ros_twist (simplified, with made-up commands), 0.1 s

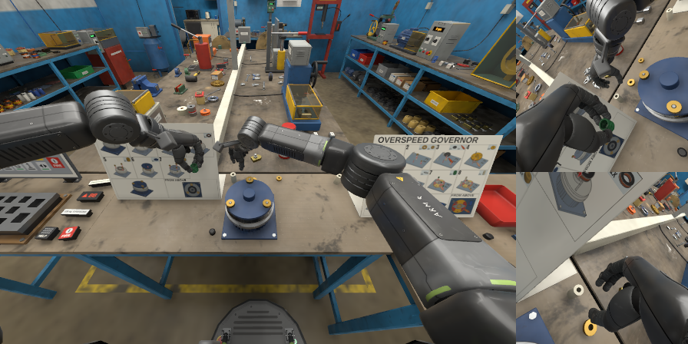R 583 80 114, -1 0 -100, 87 49 -1, 36, tips 15 21 124, 24 72 125, 6 73 126, -10 41 66, -21 39 59. L 442 191 235, 1 0 -100, -86 50 -1, 12, tips 15 -34 124, 24 -60 126, 6 -60 125, -10 -43 56, -22 -42 51. Base. Head 0 45. Camera 75 2 579, 70 0 -71, 0 -100 0

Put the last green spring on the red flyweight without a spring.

right_twist: {linear: {x: 0.015, y: 0.065, z: -0.084}, angular: {x: -0.02, y: 0.00, z: 0.04}}
right_gripper: {position: 0.036}
right_thumb: {thumb_x: 0.000, thumb_y: 0.000, thumb_z: 0.000}
right_index: {index_x: 0.000, index_y: 0.000, index_z: 0.000}
right_middle: {middle_x: 0.000, middle_y: 0.000, middle_z: 0.000}
right_ring: {ring_x: 0.000, ring_y: 0.000, ring_z: 0.000}
right_little: {little_x: 0.000, little_y: 0.000, little_z: 0.000}
left_twist: {linear: {x: -0.057, y: 0.067, z: -0.063}, angular: {x: 0.00, y: 0.00, z: 0.00}}
left_gripper: {position: 0.000}
left_thumb: {thumb_x: 0.000, thumb_y: 0.000, thumb_z: 0.000}
left_index: {index_x: 0.000, index_y: 0.000, index_z: 0.000}
left_middle: {middle_x: 0.000, middle_y: 0.000, middle_z: 0.000}
left_ring: {ring_x: 0.000, ring_y: 0.000, ring_z: 0.000}
left_little: {little_x: 0.000, little_y: 0.000, little_z: 0.000}
cmd_vel: {linear: {x: 0.000, y: 0.000}, angular: {z: 0.00}}
head: {pan: 0.00, tilt: 0.00}
